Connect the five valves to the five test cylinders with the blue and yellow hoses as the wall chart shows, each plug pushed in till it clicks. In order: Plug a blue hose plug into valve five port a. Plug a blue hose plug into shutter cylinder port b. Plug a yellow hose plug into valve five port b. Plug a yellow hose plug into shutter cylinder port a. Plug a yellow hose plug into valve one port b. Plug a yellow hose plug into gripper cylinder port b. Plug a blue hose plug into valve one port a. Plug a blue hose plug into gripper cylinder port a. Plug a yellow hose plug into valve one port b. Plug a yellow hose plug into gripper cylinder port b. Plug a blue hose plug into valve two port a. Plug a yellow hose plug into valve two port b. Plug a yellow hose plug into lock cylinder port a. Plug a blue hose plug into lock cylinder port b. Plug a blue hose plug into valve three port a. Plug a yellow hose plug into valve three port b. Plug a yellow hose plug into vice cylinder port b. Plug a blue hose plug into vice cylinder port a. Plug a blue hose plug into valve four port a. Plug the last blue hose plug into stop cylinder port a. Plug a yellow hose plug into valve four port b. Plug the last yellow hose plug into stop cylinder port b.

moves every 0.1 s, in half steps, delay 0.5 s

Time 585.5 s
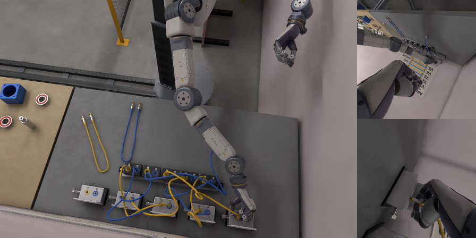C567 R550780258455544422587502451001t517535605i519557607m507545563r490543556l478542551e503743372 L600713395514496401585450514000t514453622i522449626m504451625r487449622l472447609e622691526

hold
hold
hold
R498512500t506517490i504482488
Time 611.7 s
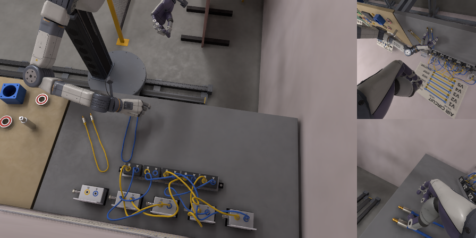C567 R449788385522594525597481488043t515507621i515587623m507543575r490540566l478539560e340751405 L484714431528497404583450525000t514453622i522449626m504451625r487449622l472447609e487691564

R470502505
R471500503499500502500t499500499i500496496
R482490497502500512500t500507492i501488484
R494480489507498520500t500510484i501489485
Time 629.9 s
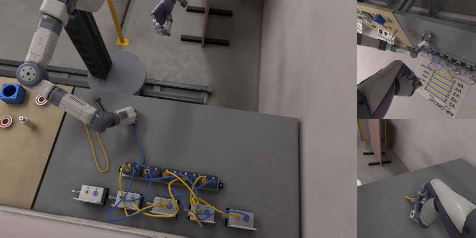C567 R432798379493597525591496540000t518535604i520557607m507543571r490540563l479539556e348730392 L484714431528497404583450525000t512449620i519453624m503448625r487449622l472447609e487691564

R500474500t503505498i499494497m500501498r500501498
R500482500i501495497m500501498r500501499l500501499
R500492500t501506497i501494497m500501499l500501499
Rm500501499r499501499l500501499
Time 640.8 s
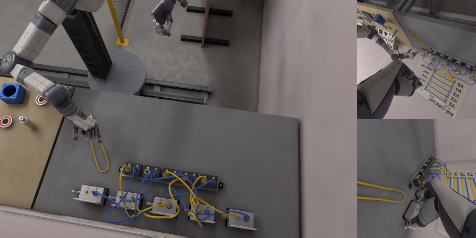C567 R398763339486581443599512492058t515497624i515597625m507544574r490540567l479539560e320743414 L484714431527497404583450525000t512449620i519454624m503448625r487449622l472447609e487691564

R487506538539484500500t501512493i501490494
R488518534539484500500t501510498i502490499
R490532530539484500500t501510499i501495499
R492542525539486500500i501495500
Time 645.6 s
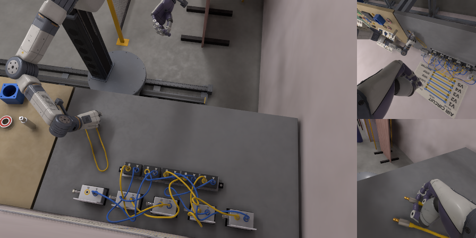C567 R391793373483594529592505538001t518535606i519558608m506544564r491541557l479540552e326742408 L484714431528497404583450525000t512449620i519454624m503448625r487449622l472447609e487691564

R560452475464496483500i502490494r500502500e508494490
R558462474464496483500e508494490
R556470473464498483500e507498494
R555474475464498483500t502512494i502488493
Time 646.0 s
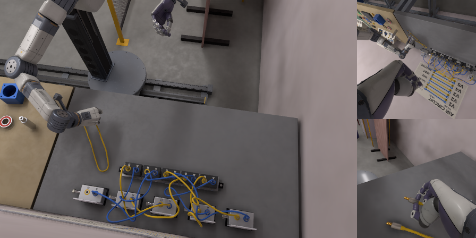C567 R395782371486597521592505538001t517535606i519557608m506545563r490541556l478541551e326741408 L484714431528497404583450525000t512449620i519454624m503448625r487449622l472447609e487691564

R555478475462498482500t502515492i502486491
R554484474462496482500t502514493i502487492r500500499
R552488472462496482500t502511495i501489494
R552490472463498485500t502513493i503487492
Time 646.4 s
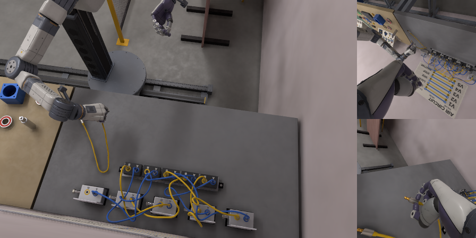C567 R407772365497600496592504539001t517535606i519557608m506545562r490543556l478542551e328739406 L484714431528497404583450525000t512449620i519454624m503448625r487449622l472447609e487691564

R552492472463504490500t502516491i503485490
R553494470463512491500t502518490i504483489
R555494470462516493500t502520488i504481487
R555496470464516494500t502521487i504480485e519480480
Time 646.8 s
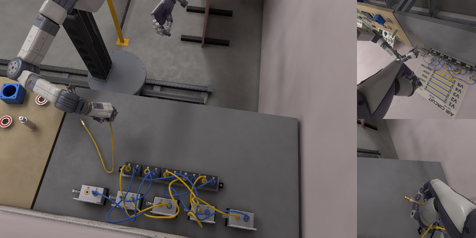C567 R419767358509595470592504539001t518535606i519557607m506545562r490543556l478542550e330740405 L484714431528497404583450525000t512449620i519454624m503448625r487449622l472447609e487691564

R557498467464516494500e524480477
R557500465464516494500
R558500463461516495500
R559502461463516496500
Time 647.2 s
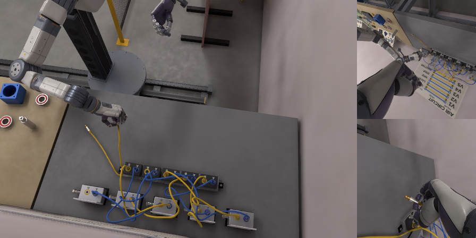C567 R430765351515583446593507535001t518536606i519557608m506545562r490543556l478542550e332740403 L484714431528497404583450525000t512449620i519454624m503448625r487449622l472447609e487691564

R559502455464516494500
R561500449462516493500e571534490
R563498441462518493500e585564504
R566498434464516494500e598576514
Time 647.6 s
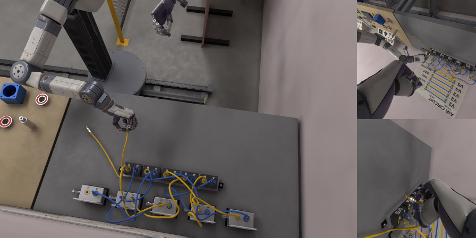C567 R442764344510566426597510522000t518536606i519557608m506545562r490543556l478542550e338737399 L484714431528497404582450525000t512449620i519454624m503448625r487449622l472447609e487691564

R560504425473512498500
R552516420481508499500
R527540438489504500500
R505562461
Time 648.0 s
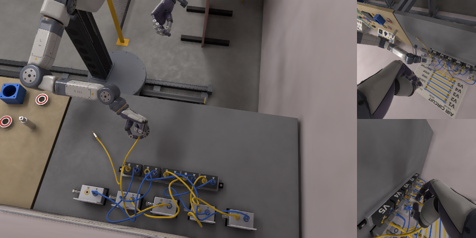C567 R454763334503544410599511508000t518536606i519557608m506545562r490543556l478542550e350738395 L484714431528497404582450525000t512449620i519454624m503448625r487449622l472447609e487691564

R481550467
R472522458t502517491i504482488
R473504459t501512494i503486491m500501499l500501500
R481500471t500508496i502489493
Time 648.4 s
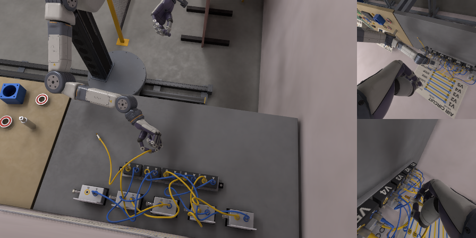C567 R466763319495526404600509497000t518536606i519558608m506545562r490543556l478542550e369750397 L484714431528497404583450525000t512449620i519454624m503448625r487449622l472447609e487691564

R489500485
R496500494t500509496m500500501
hold
hold
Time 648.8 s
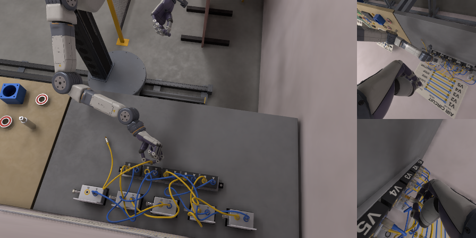C567 R464771311495524403600509497000t518536606i519557608m506545562r490543556l478542550e372753398 L484714431528497404583450525000t512449620i519454624m503448625r487449622l472447609e487691564

R495504491500502500500
R491508484
R493510486
R498510495
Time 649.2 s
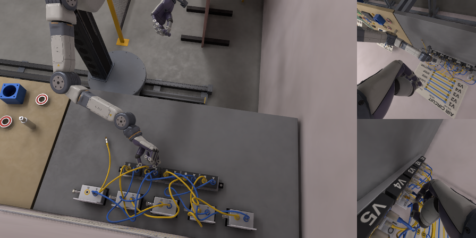C567 R461772307495524403600509497001t518535606i518557608m506546562r490543555l478542550e371751397 L484714431528497404583450525000t512449620i519454624m503448625r487449622l472447609e487691564

R498512499t500512494i502489494l501499501
R498514499t501514492i503487492
R498514499t501516491i503485491
R499516497t502518489i504483489
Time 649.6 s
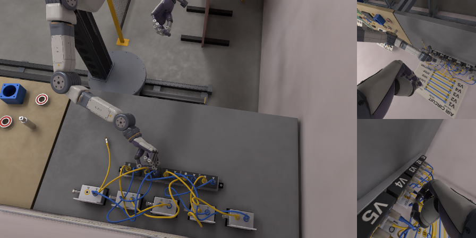C567 R461772305494524403600509496001t518535606i518557608m506546563r490543555l478542550e372751398 L484714431528497404583450525000t512449620i519454624m503448625r487449622l472447609e487691564

Rt502520487i504481487
Rt503522486i505480486
R501502498
hold
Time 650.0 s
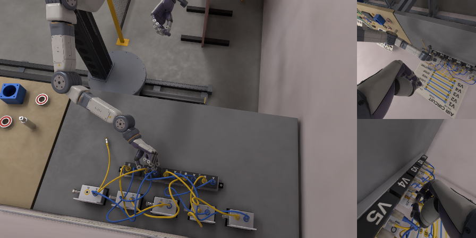C567 R460774305494524403600508496001t518535606i518557608m506546563r490543556l478542551e372752398 L484713432528497404583450525000t512449620i519454624m503448625r487449622l472447609e487691564

R501502498503502499500
R501504498509502495500
R500506496515502491500
R500508496518500488500
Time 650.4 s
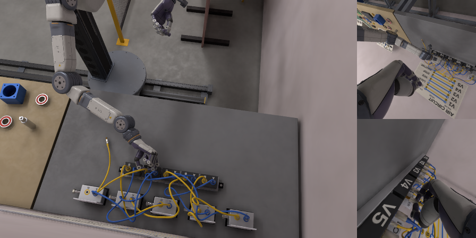C567 R460776305494524403600509496001t518535606i518557608m506546563r490543556l478542551e372753399 L484714431528497404583450525000t512449620i519454624m503448625r487449622l472447609e487691564

R499510497518500488500
R499514497512502492500
R499520497
R501524498
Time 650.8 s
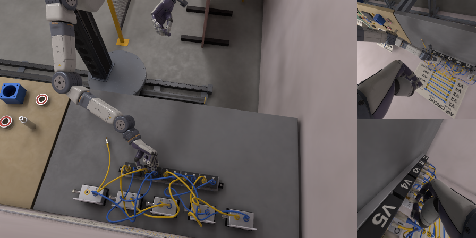C567 R460776305494528404600507496001t518535606i518557608m506546563r490543556l478542551e372752398 L484713431528497404583450525000t512449620i519454624m503448625r487449622l472447609e487691564

R500528500
R501532498
R501538498
R500540496t503521487i504481486
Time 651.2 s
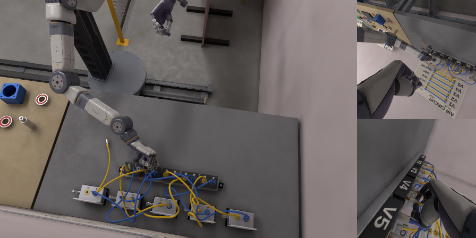C567 R459777304496537407600500496001t517535606i518557608m506546563r490543556l478542551e371750397 L484713431528497404582450525000t512449620i519454624m503448625r487449622l472447609e487691564

R500544496
hold
R498534495
hold
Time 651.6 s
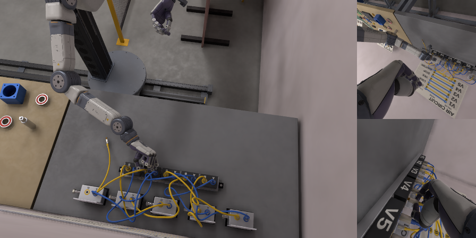C567 R459778305497536407600499496001t517535606i518557608m506546563r490543556l478542551e372751398 L483713432528496404582450526000t512449620i519454624m503448625r487449622l472447609e487691564

hold
hold
hold
R499516497
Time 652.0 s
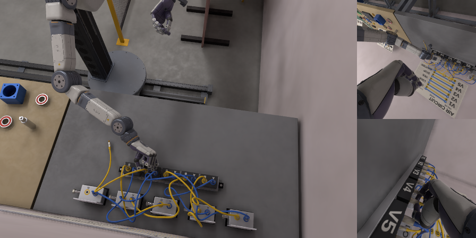C567 R459779305497536407600499496001t515536606i518557608m506546563r490543556l478542551e372752398 L484713432528496404582450526000t512449620i519454624m503448625r487449622l472447609e487691564

R500502500t504515492i503486491
R502500501t501505497i501495497
Rt500499500i500501500
Rt499497501i499503500
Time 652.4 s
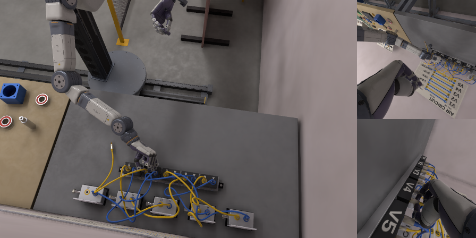C567 R459780305497536407600498496001t514536606i518557609m506546563r490543556l478542551e372752398 L484713432528496404582450526000t512449620i519454624m503448625r487449622l472447609e487691564

Rt499495501i499505500
Rt501493500i499508500m500499505r500498504l500500503
Rt503492500i499508500m500499506l500499503
Rt504492500i499508500m500500506r500498507l501498506
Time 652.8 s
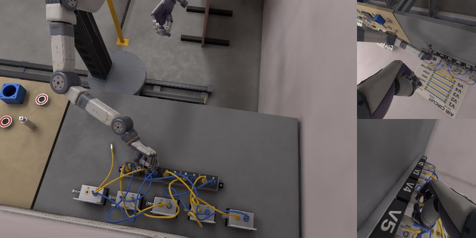C567 R459779305496537407600500496001t515535606i518558609m506546563r490543556l478542551e371751398 L484714431528497404583450525000t512449620i519454624m503448625r487449622l472447609e487691564

R496500499t504492500m500500506r500500504l500499503
R495496513m500499505r500500504l500500503
R494488530503500499500t503485500i498511500m500499504l500500502
R495472550507498499500t502474506i498519508r500500502
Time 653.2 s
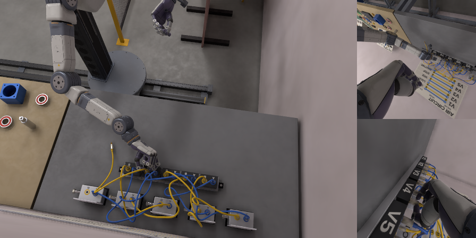C567 R460779306496537407600500496005t514533606i518560607m506545564r490543557l478541552e371752398 L484714431528497404583450525000t512449620i519454624m503448625r487449622l472447609e487691564

R498456559513496499500t499472515i498524517
R497444566525494502500t498479516i500519515r500499501l501500501
R494440562533494503500t497491510i500509507r500499501
R482436551537492504500t498499504
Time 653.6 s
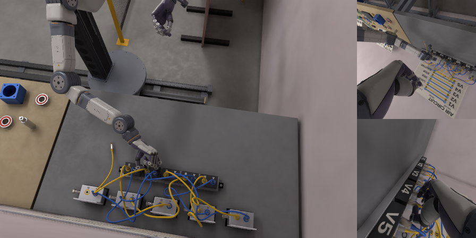C567 R460779306496537407600501495012t517529605i517568607m506544572r490541563l478540557e371751398 L484714431528497404583450525000t512449620i519454624m503448625r487449622l472447609e487691564

R469440539539492505500t498502501l500499501
R457450526539492505500e458398481
R452462517538492502500t499503500i500495500e463446496
R445472513538492502500t500509498i500487492e466502510
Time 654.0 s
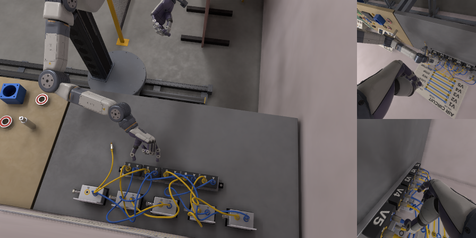C567 R459770319498548413600501498059t517495622i515596624m506544574r490541565l479540559e362745395 L484714431527497404583450525000t512449620i519454624m503448625r487449622l472447609e487691564

R438482510538492502500t500512491i500487488
R433490505540492503500t500512485i501488484
R433498505540492503500t501510485i502490490
R434504508540492503500t502511490i502490495
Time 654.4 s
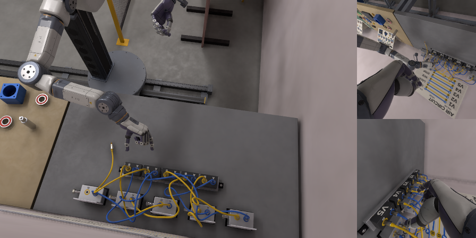C567 R453760327500569428600504504058t515497624i515596625m506544574r490540566l479539560e354725389 L484713431527497404583450525000t512449620i519454624m503448625r487449622l472447609e487691564

R434512508539492505500t501512496i501491499
R438524505539492505500t501510499
R440536504540492503500t501508500i501495500
R445550502538492502500t500498499i501497499m500500499l500500499
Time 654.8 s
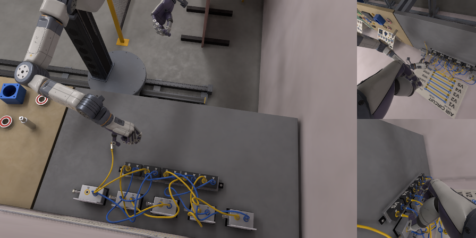C567 R440757330503586448599503511034t515512613i516578610m506544574r490540566l479539560e348728392 L484714431527497404583450525000t512449620i519454624m503448625r487449622l472447609e487691564

R452560500537492504500t499495500i500498500m499500500l500501500
R461572500535492503500t500501500
R472574500531494504500t501503500m500500501
R482570501523496503500t501504500l501500500e527500492
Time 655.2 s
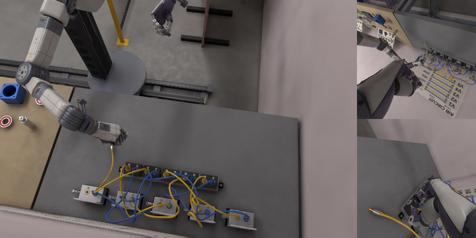C567 R428761332503596473598502517015t517525607i517568608m506544574r490540566l479539560e347731393 L484714431528497404583450525000t512449620i519454624m503448625r487449622l472447609e487691564

R490560503t500503498i501496498m500500499l501500499
R494548504504498501500t500501500i500500499m500501500l500499500
R497536503t500501500i500501500m500500501
R500520500500500500500t500500501m500500501
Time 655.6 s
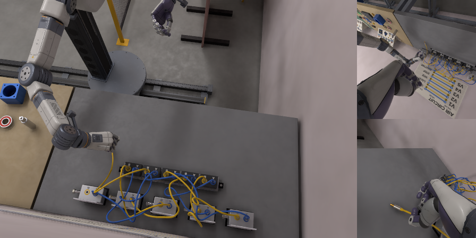C567 R418774334503600499597498523014t517525607i517566608m506544574r490540566l478539560e349732392 L484714431528497404583450525000t512449620i519454624m503448625r487449622l472447609e487691564

hold
R500502500
hold
Rt500499500
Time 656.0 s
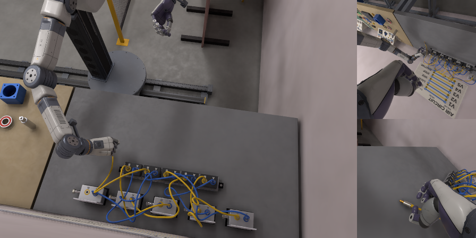C567 R416785335501600507597497525011t517528606i518564607m506544574r490540566l479539560e353734392 L484714431528497404583450525000t512449620i519454624m503448625r487449622l472447609e487691564

R502512501
R503526503498502499500
R503538503
R501540503
R501534503
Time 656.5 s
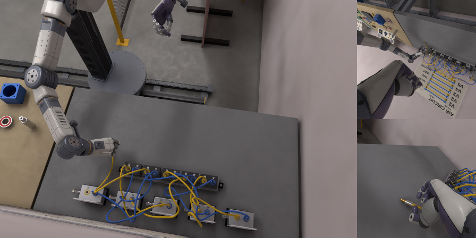C567 R416787335501600507597497525011t517528607i518566607m506544575r490540566l478539560e354735392 L484714431528497404583450525000t512449620i519454624m503448625r487449622l472447609e487691564

R501524503
R502512501
hold
hold
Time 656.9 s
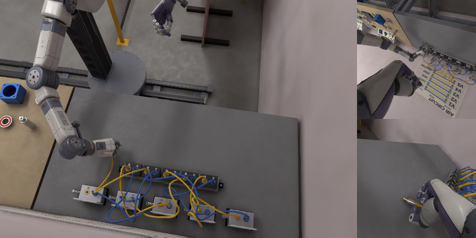C567 R417793335502600506597497524012t517528607i518566607m506544575r490540566l478539560e354737393 L484714431528497404583450525000t512449620i519454624m503448625r487449622l472447609e487691564

Rt500504500i500497501
Rt500505500i500496501
Ri500495500
Rt500503500i500494500
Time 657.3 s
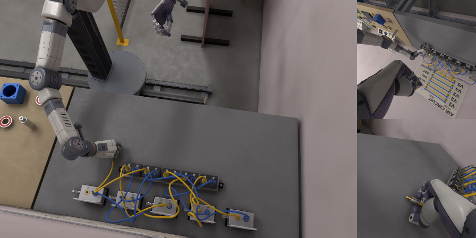C567 R417797335502600506597497524012t517528607i518566607m506544575r490540566l478539560e356740394 L484714431528497404583450525000t512449620i519454624m503448625r487449622l472447609e487691564

Ri501494500
Rt500502500i501494500
Rt501502498i501496497m500500499l501500499
Rt501508495i501492494m500500497r500500497l501501498
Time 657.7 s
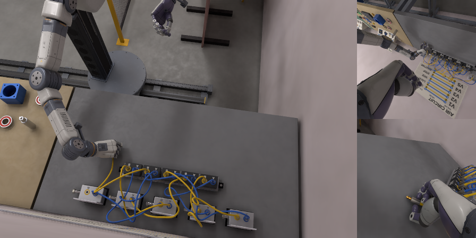C567 R417797335502600506597497524007t517531607i518563608m506544574r490540566l478539560e356740394 L484714431528497404583450525000t512449620i519454624m503448625r487449622l472447609e487691564

Rt502514492i503487491l501500497
Ri503488493m500500497r500500497l501500497
Rt502515493i503486493m500500497r500500497
R500498500m500500497r500500497l501500497
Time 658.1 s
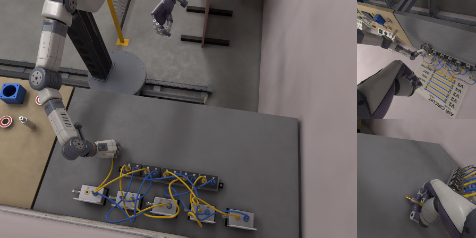C567 R417797335502600506597497524003t517533607i518558609m506543574r490540566l478539560e356740394 L484714431528497404583450525000t512449620i519454624m503448625r487449622l472447609e487691564

R500496500m500500497r500500497
R500492500i503486492m500500497r500500497l500500498
R500488500
R500480500m500500497r500501498l500501498
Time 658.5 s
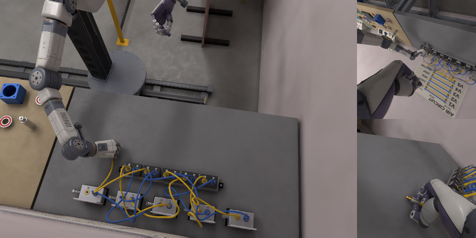C567 R417797335502600506597497524001t518534605i519557607m506544571r490540562l479539556e356740394 L484714431528497404583450525000t512449620i519454624m503448625r487449622l472447609e487691564

R500474500
R500480500
Rm500501498r499501499l500501499
hold
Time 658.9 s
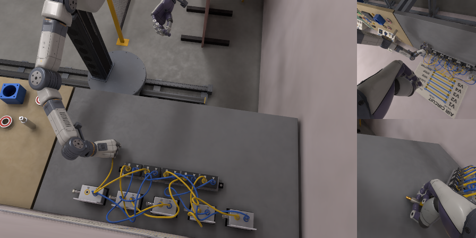C567 R417796335502600506597497524001t518534606i519556608m506544567r490540559l479539554e355739394 L484714431528497404583450525000t512449620i519454624m503448625r487449622l472447609e487691564

hold
R498478499t502516491i504485490r500502499l500501499
R494454498t502518490i504484489
R485430494i504483489
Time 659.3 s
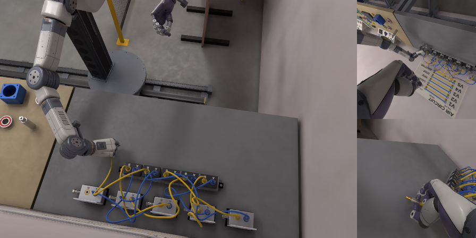C567 R417792335502600506597497524001t518534606i519556608m506544564r490541557l479540552e354738393 L484714431528497404583450525000t512449620i519454624m503448625r487449622l472447609e487691564

R474420490t502518490e476456495
R462408482496500499500
R454408475493500497500
R453418472481500494500
R457434472470500490500
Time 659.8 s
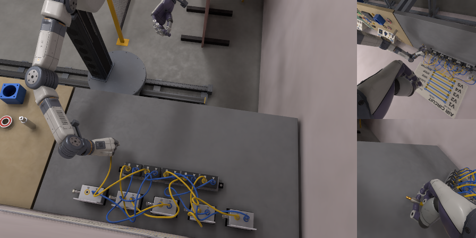C567 R417788335502600506597497524001t518535606i519556607m506545563r490543556l478542551e353736393 L484714431528497404583450525000t512449620i519454624m503448625r487449622l472447609e487691564

R462450472463500490500
R465460469463502490500
R471468465461502489500
R475476460461500489500
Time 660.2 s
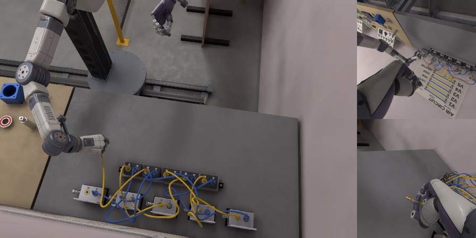C567 R410770332503600503597496524001t517535605i519556607m506545563r490543556l478542551e348728392 L484714431527497404583450525000t512449620i519454624m503448625r487449622l472447609e487691564

R481484456462500487500
R486490455462500487500
R489498452461502489500
R493502452461502489500
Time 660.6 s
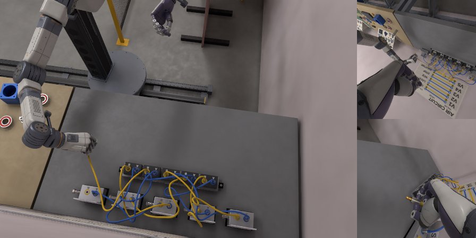C567 R402759325510597480597495524000t517535605i519556608m506545563r490543556l478542551e342733396 L484714431527497404583450525000t512449620i519454624m503448625r487449622l472447609e487691564

R497508449460502486500
R501510449460500486500
R506516447461500489500
R514522445461502489500
